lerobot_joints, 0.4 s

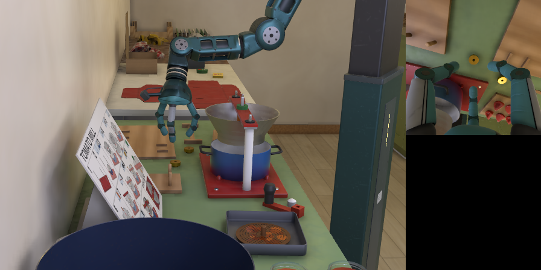R joints -43 19 68 39 -75 104, 346 338 863, -1 0 -100, 39 -92 0, 64, tips 0 -40 153, 35 20 153, -35 20 152. Torso joints 820. Base. Camera -557 1666 1356, 50 -82 -30, -85 -53 2
{"j1.pos": -42.8, "j2.pos": 18.8, "j3.pos": 68.1, "j4.pos": 38.8, "j5.pos": -75.4, "j6.pos": 103.7, "grip.pos": 43, "thumb_x.pos": 0.0, "thumb_y.pos": -40.1, "thumb_z.pos": 153.0, "index_x.pos": 34.9, "index_y.pos": 20.2, "index_z.pos": 152.8, "middle_x.pos": -35.0, "middle_y.pos": 20.2, "middle_z.pos": 152.1, "t1.pos": 820.1, "forward.pos": 0.0, "left.pos": 0.0, "turn_left.pos": 0.0}

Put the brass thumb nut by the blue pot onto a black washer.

{"j1.pos": -42.8, "j2.pos": 21.3, "j3.pos": 54.9, "j4.pos": 41.1, "j5.pos": -67.4, "j6.pos": 95.3, "grip.pos": 43, "thumb_x.pos": 0.0, "thumb_y.pos": -40.7, "thumb_z.pos": 152.4, "index_x.pos": 35.0, "index_y.pos": 19.9, "index_z.pos": 152.8, "middle_x.pos": -34.5, "middle_y.pos": 19.8, "middle_z.pos": 152.1, "t1.pos": 820.1, "forward.pos": 0.0, "left.pos": 0.0, "turn_left.pos": 0.0}
